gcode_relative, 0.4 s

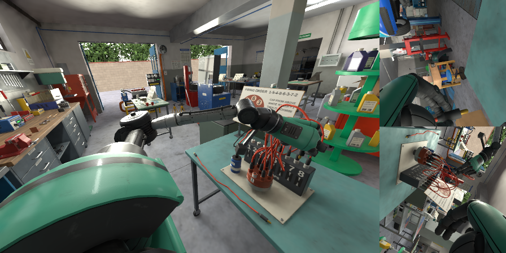R 483 -275 1185, 93 15 -33, -18 98 -5, 24, tips 15 27 124, 23 66 126, 6 67 125, -10 40 66, -21 39 60. L 528 201 1148, 80 4 -60, -7 100 -3, 8, tips 15 -35 124, 23 -60 126, 6 -58 125, -10 -43 56, -22 -42 51. Base. Head 60 22. Camera 80 80 1386, 43 80 -41, 86 -50 -6

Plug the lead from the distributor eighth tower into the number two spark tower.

T1 G91 G1 X0.0 Y0.0 Z0.0 A0.0 B0.0 C0.0 S24.4
T2 G91 G1 X0.0 Y0.0 Z0.0 A0.0 B0.0 C0.0 S0.0
M100 (base) -22.0 93.1 -4.1
